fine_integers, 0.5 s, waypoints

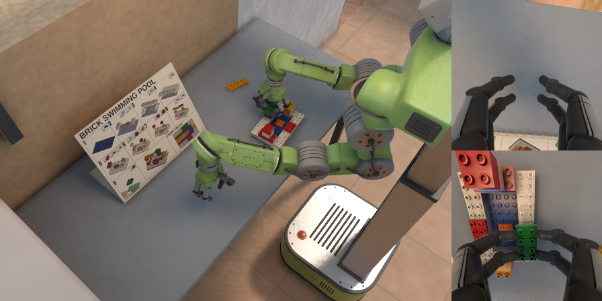R 459 32 63, 0 0 -100, 100 9 0, 26, tips 19 -21 129, 18 21 129, -18 21 129, -18 -21 129. L 406 447 70, 0 0 -100, -8 100 0, 39, tips 19 27 147, 18 -28 146, -18 -27 146, -18 27 146. Base. Camera -45 920 1249, 36 -44 -82, -77 -64 0
45930,3214,6254,21176,23174,51,2589,1881,-2088,12921,1842,2102,12922,-1842,2087,12911,-1842,-2094,12876,40564,44694,6963,-1290,31369,2,3881,1852,2715,14676,1842,-2766,14646,-1842,-2696,14640,-1842,2712,14629,0,0,0

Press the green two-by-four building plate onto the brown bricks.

45894,3176,6157,21155,23214,-32,1129,1881,-1190,12410,1842,604,12218,-1842,588,12305,-1842,-598,12163,40674,44714,6900,-1291,31380,10,3897,1851,2716,14681,1842,-2800,14654,-1842,-2725,14647,-1842,2730,14628,-1,-6,-2
